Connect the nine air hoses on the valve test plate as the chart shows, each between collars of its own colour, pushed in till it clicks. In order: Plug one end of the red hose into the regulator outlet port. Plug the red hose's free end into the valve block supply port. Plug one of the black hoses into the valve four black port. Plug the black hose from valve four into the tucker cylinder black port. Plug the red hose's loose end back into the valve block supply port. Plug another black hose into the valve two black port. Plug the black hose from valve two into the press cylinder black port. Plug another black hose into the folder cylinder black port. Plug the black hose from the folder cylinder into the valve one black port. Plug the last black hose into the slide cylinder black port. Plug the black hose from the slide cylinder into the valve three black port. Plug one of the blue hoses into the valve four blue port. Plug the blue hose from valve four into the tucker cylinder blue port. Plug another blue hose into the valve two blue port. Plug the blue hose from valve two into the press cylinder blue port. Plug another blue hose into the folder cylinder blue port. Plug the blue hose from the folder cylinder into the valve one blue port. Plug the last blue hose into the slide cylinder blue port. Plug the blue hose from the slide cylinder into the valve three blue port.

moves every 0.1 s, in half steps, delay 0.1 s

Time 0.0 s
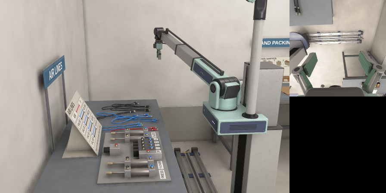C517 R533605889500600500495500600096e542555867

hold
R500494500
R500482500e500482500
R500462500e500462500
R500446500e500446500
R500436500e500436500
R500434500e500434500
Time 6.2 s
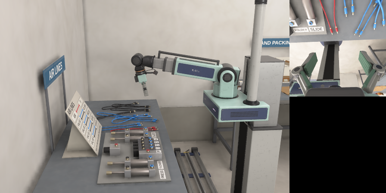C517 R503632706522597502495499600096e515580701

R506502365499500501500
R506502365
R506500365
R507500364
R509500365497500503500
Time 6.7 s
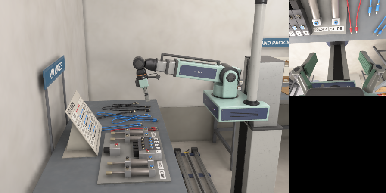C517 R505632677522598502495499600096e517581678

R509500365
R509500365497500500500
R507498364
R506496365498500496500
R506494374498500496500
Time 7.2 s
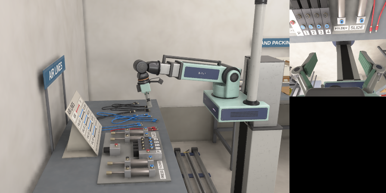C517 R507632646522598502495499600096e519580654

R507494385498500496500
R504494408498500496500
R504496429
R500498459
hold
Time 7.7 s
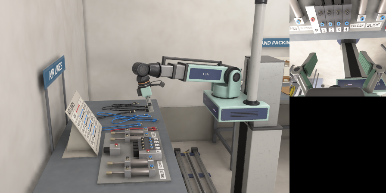C517 R508631629524597502495499600096e517580638

R500500494
hold
hold
B500498500
B500492500
B500484500
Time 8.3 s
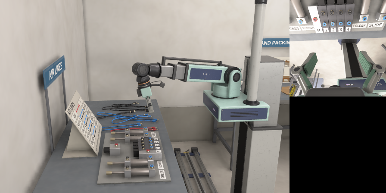C517 R508631630524597502495500600096e517580639

B500475500
B500466500
B500458500
B500451500
B500445499
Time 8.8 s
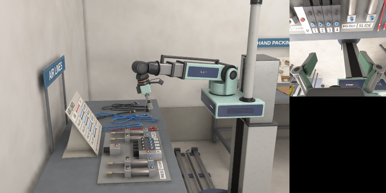C517 R507631648524597502495500600096e516580658

B500439499
B500435500
B500431500
B500429500
B500428499
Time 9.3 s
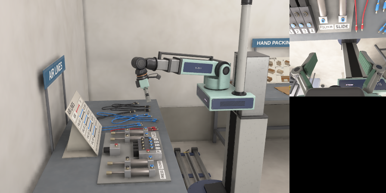C517 R505631683524597501495500600096e514580693

B500428499
B500429500
B500430500
B500433500
B500438499
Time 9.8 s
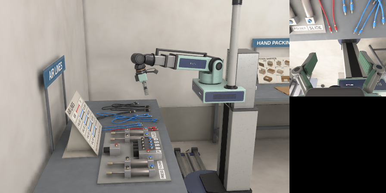C517 R503631724524597501495500600096e512580730

B500444500
B500449500
B500456500
B500463499
B501472500
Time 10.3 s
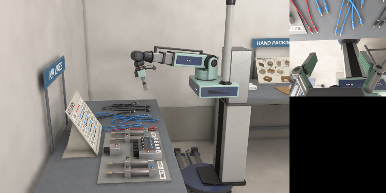C517 R502631748524597501495500600096e511580756

B501480500
B500489500
hold
hold
hold
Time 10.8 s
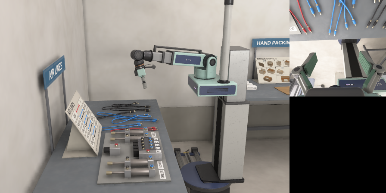C517 R501631752524597501495500600096e510580761

hold
hold
hold
R498492479
R497488453
R493484422
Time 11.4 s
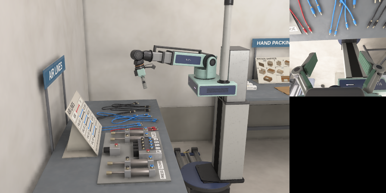C517 R501630749524597501495500600096e510579759

R491484404
R491484393
R491484390
R491484396
R492484407
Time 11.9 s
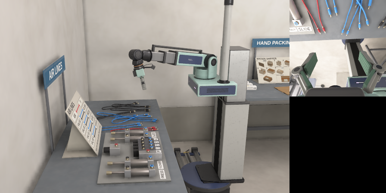C517 R499626725524597502495499600096e507575740

R494486425499498499500
R495490444
R496494466
R499498483
hold
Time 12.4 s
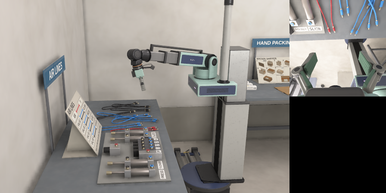C517 R498625716524597502494500600096e505574729

hold
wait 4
R500504500
hold
hold
hold
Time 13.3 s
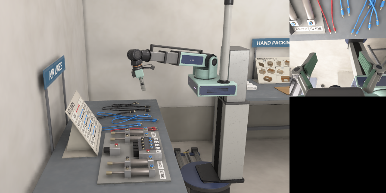C517 R499625716524597501494500600096e505574729

R498518493500500497460
R500540486500498494460
R499572475501494487460
R502592469502492480460
R502606466502490477460
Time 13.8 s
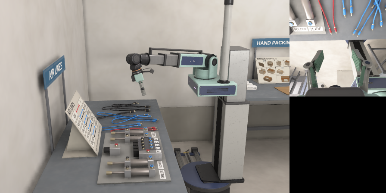C517 R499635712530595503492500600055e502583725

R502610466504492476470
R502612466502490474500
R505612466502492474500
R506612467504492476500
R509610470504492476500
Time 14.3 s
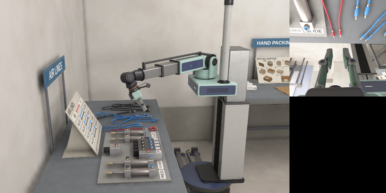C517 R500662704549587508484499599025e493607716

R512604476504490476500
R514594483504492476500
R517576491504494479500
R517556497502498486500
R514532500501498493500
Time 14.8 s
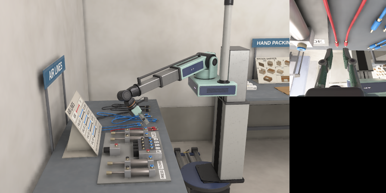C517 R502678701561579513480500598025e488629709

R507514501500500497500
hold
hold
hold
R521506504501498499494
R543512507501498496500
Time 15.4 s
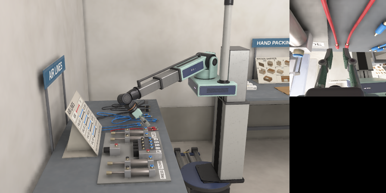C517 R504680702562578513480500598025e488631709

R558518511500496494500
R560518512500496494500
R543518507
R523516502
R506520500
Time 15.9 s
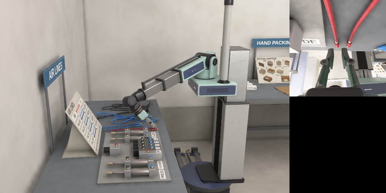C517 R514684704564576515477500597019e497635711

R500524500
R499522501
R500516500
R500510500
R500504500
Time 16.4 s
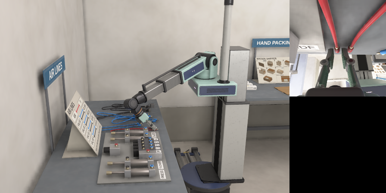C517 R514688704564576515477500597019e497638711

hold
R500500500500500500481
hold
R500500500
hold
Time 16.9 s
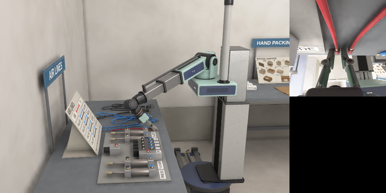C517 R514688704564576515477500597012e497638711

hold
hold
R484478499500500503500
R466454498499500507500
R443424493496500516500
R432408488495502523500
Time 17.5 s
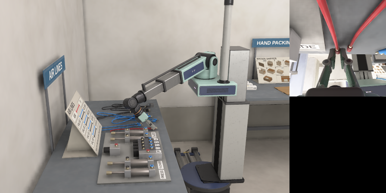C517 R511684703562577514477500597012e494632711

R427402478494502530500
R431406468493502537500
R438418458491502541500
R446430446490502546500
R451440435490502546500
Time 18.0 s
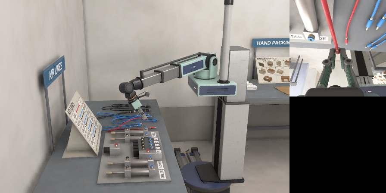C517 R496664697541591509479500598012e493608707

R454448426491502547500
R459458418491500547500
R463466411490498548500
R469478405489498547500
R472488405489498547500
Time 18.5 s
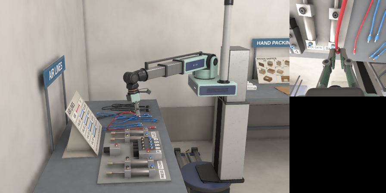C517 R487654681508600502479499598012e502597695

R476496403490500546500
R479500403489500547500
R479500403489500547500
R479500403489498547500
R477500402490498546500
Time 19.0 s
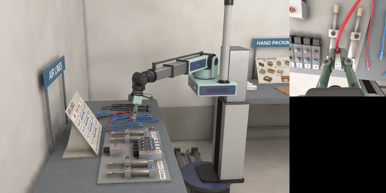C517 R482653660475597495479500598012e514598681

R476500400490498546500
R473504400489498547500
R469510399489498547500
R464522398489498547500
R457534399490500546500
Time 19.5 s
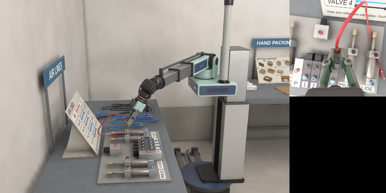C517 R476654638444582487478500597011e523607665

R451550412491500538500
R447560431494500530500
R451560456
R460550476497498509500
R474530489
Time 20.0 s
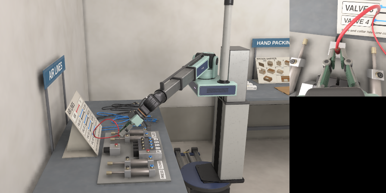C517 R466665622427566483478500597011e520624653

hold
R497504500
hold
hold
hold
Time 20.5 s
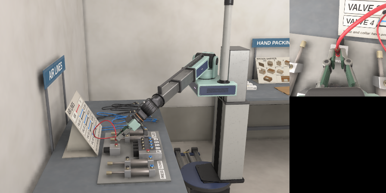C517 R464667622427566482477500597011e519626653

hold
hold
hold
R500506500500500503500
R499510499
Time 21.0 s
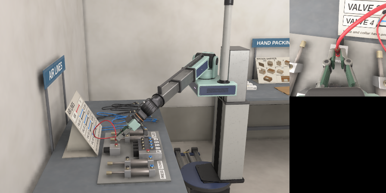C517 R464668622427566483477500597011e519626653

R499514499
R500514500
R500514500
R500512500
R499512501
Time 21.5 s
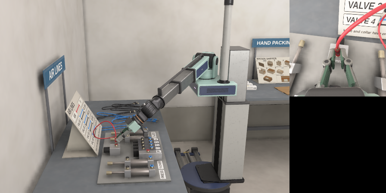C517 R464670622426565482477500597011e519629653

R499508501
hold
hold
R499514501
R499520501
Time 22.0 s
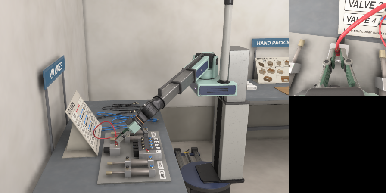C517 R464671622426564482477500597011e519630653

R499524501
R499526501
R499528501
R499528501
R499522501
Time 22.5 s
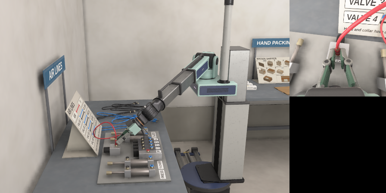C517 R464673622425563482476500597011e520632653

R499520501
R499508501
R499498501
R499496501
hold
hold
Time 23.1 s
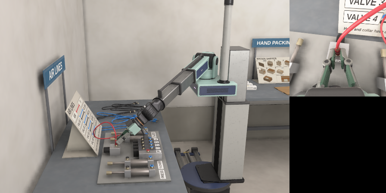C517 R464673622426565482477500597011e519631653

R500498500
R500502500500502500514
hold
hold
hold
R504498501
